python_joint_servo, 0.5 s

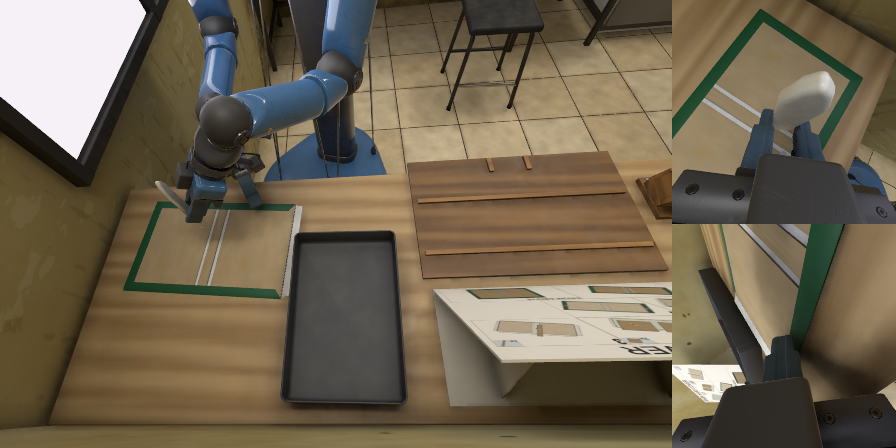R joints -25 -7 104 25 -40 61, 503 49 16, 64 60 -49, -35 -33 -87, 0. L joints -16 19 99 22 -88 -32, 594 -16 100, 35 -49 -79, -80 -60 2, 23. Torso joints 624. Base. Camera 807 391 620, -43 -22 -88, -30 95 -9
right.servo_j([-0.438, -0.128, 1.817, 0.434, -0.695, 1.071])
right.gripper.move(0.000)
left.servo_j([-0.273, 0.338, 1.729, 0.390, -1.531, -0.553])
left.gripper.move(0.023)
torso.move(0.624)
base.move(0.000, 0.000, 0.000)

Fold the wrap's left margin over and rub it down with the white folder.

right.servo_j([-0.438, -0.124, 1.805, 0.430, -0.700, 1.073])
left.servo_j([0.044, 0.132, 1.946, 0.682, -1.604, -0.850])
left.gripper.move(0.000)
